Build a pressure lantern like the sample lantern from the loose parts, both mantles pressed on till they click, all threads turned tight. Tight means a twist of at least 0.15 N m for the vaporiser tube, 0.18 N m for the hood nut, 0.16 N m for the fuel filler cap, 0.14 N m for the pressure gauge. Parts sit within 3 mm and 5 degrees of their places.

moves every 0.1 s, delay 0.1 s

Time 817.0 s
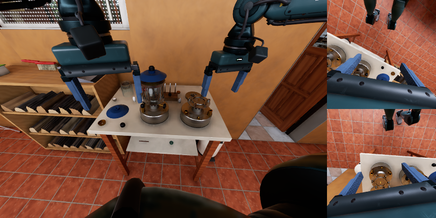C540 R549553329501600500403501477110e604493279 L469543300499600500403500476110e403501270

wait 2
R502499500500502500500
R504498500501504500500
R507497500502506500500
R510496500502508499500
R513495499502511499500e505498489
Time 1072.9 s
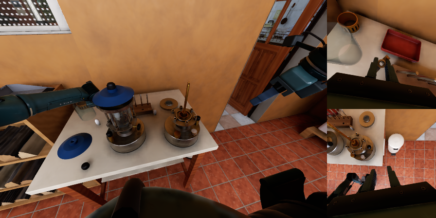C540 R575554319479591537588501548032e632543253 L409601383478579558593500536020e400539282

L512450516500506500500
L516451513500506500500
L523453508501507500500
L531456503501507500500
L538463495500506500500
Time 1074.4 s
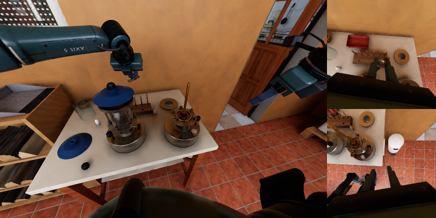C540 R575554319479591537588501548032e632543253 L469553370497578562600501503020e417512284

L548482480500506499500
L547482480500505500500
L548482481500506500500
L549482481500506500500e529486499
L548481481500505500500
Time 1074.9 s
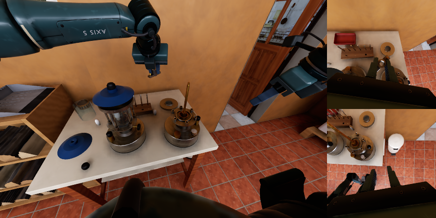C540 R575554319480591537588500548032e632543253 L495543359504578562600500493020e430506285

L547481480500505500500
L547483479500506499500
L546486475500507499500
L541491470500507500500
L527501464500507500500
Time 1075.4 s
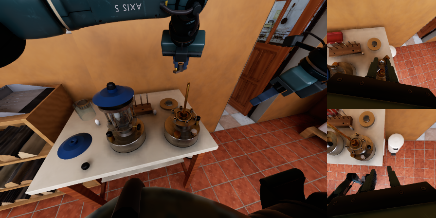C540 R575554319479591537588501548032e632543253 L519535346511578561598500482020e445501283

L512512461500507500500
L500514468500505500500
L495512478500503500500
L496507490
hold
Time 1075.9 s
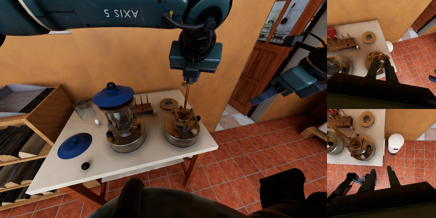C540 R575554319479591537588501548032e632543253 L521541332516578560597500474020e440499282

L500501500
hold
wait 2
L501500507500501500500
L503501515500502500500
L504502522500503500500
